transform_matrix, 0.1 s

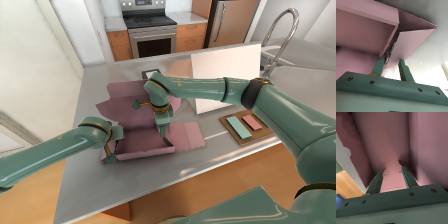R 438 -102 75, -2 0 -100, 99 -13 -2, 52. L 482 98 54, 53 -3 -85, 11 99 3, 39. Base. Camera 122 -24 521, 65 -22 -73, -32 -95 0
right matrix: 0.130 0.991 -0.024 0.438 0.992 -0.130 0.001 -0.102 -0.002 -0.024 -1.000 0.075; gripper: 0.052
left matrix: -0.839 0.110 0.533 0.482 0.108 0.994 -0.035 0.098 -0.533 0.029 -0.845 0.054; gripper: 0.039
base: 0.000 0.000 0.000

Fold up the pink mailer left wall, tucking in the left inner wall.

right matrix: 0.125 0.991 -0.047 0.437 0.992 -0.125 0.006 -0.102 0.000 -0.048 -0.999 0.066; gripper: 0.053
left matrix: -0.813 0.109 0.572 0.484 0.094 0.994 -0.055 0.103 -0.574 0.009 -0.819 0.042; gripper: 0.008
base: 0.000 0.000 -0.001
